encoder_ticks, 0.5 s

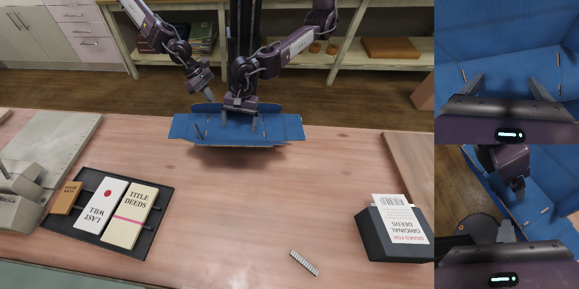R joints -31 58 -19 124 -29 -25 31, 297 -160 852, 33 46 -83, 81 -59 0, 0. L joints 13 4 -50 86 -34 -78 63, 396 -69 817, 20 -8 -98, -35 -94 0, 99. Torso joints 832. Base. Camera 908 -124 1390, -60 -4 -80, 3 100 -7
1691,2704,1837,3457,1722,1768,2404,0,2197,2099,1482,3025,1667,1162,2765,99,832,0,0,2048

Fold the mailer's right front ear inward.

1495,2805,1913,3433,1860,1897,2356,0,2199,2104,1476,3013,1667,1175,2763,100,831,0,0,2048
